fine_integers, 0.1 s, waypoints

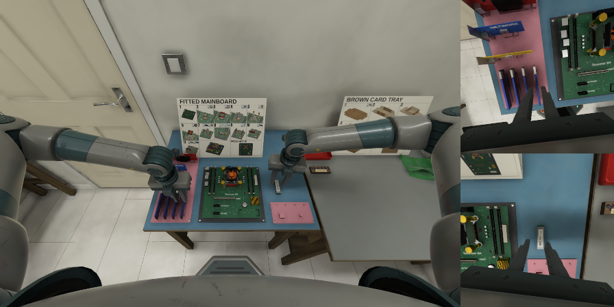R 485 -211 60, 0 1 -100, -15 -99 -1, 40. L 403 200 77, 0 0 -100, 1 -100 0, 22. Base. Head 0 52. Camera 131 0 721, 61 0 -79, 0 -100 0
48521,-21120,6047,-31263,2379,60,4000,40284,19957,7738,31382,101,-24,2183,0,0,0,-11,9059

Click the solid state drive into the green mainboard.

49098,-22235,5396,-31396,285,-59,4000,40290,19988,7726,31391,166,-31,2183,12,-19,1,74,8967
